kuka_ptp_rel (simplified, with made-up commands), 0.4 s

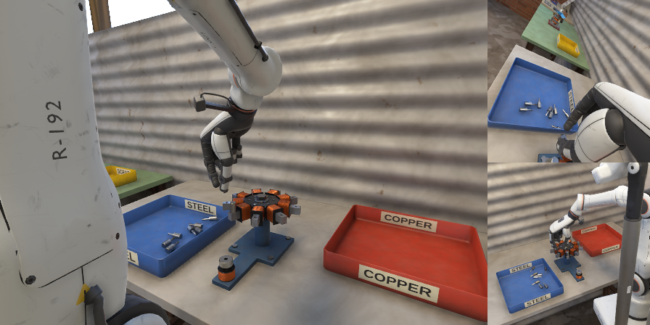R joints -20 -4 115 23 60 -92, 468 278 202, 2 1 -100, 26 96 1, 7, tips 22 46 176, 22 87 178, 9 62 106, -14 57 93, -31 55 84. Torso joints 519. Base. Camera 33 -207 414, 71 66 -24, 67 -74 -3

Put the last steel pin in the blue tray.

PTP_REL {A1 4.78, A2 1.54, A3 2.64, A4 2.43, A5 2.15, A6 -12.02}
GRIP(6.2)
